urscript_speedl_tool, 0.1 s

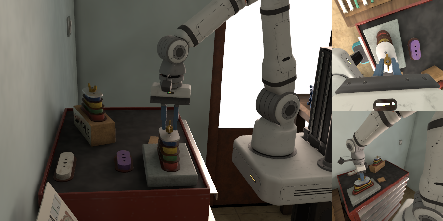R 23 466 1159, -1 100 0, -100 -1 8, 21. Base. Camera 1568, 1 34 94, 100 -3 0

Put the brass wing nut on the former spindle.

speedl(in_tool([0.000, 0.000, 0.000, 0.00, 0.00, 0.00]), a=5)
rq_move(228)
set_base([0.000, 0.000, 0.00])
